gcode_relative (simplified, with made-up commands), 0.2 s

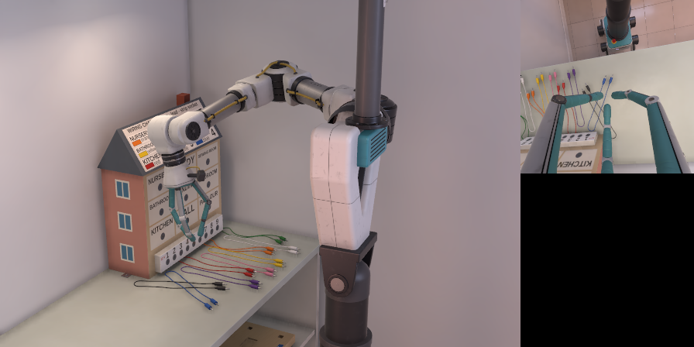R 471 -118 210, -20 -6 -98, 64 75 -18, 20, tips 0 -16 200, 14 8 200, -14 8 200. Base. Camera -472 1439 1011, 41 -85 -33, -90 -43 -1

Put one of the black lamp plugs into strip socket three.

G91 G1 X6.1 Y-30.6 Z-38.0 A-2.4 B1.4 C-7.5 S19.6
